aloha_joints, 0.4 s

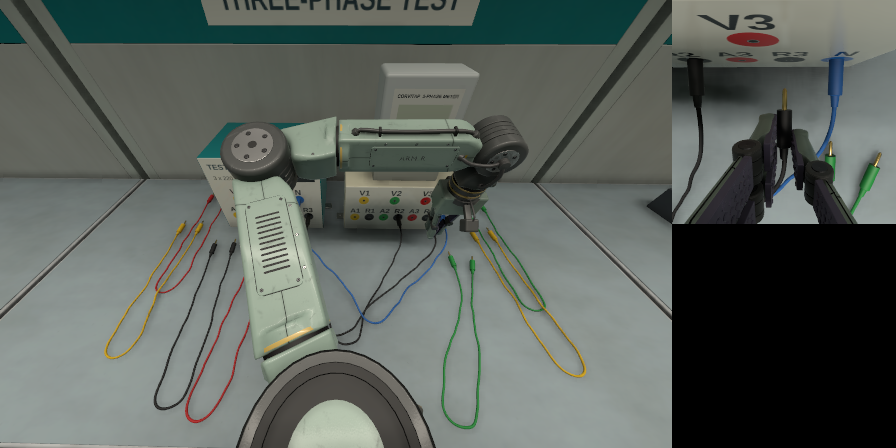R joints -25 110 79 115 -101 -91 -90, 617 -248 80, 20 0 -98, -3 -100 -1, 11. Torso joints 597. Base. Head 0 46. Camera 237 -1 487, 70 0 -72, 0 -100 0
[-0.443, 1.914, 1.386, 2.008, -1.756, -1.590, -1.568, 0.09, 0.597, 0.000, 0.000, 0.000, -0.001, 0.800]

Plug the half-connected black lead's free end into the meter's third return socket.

[-0.428, 1.891, 1.423, 1.986, -1.709, -1.568, -1.562, 0.00, 0.597, 0.000, 0.000, 0.000, -0.002, 0.800]
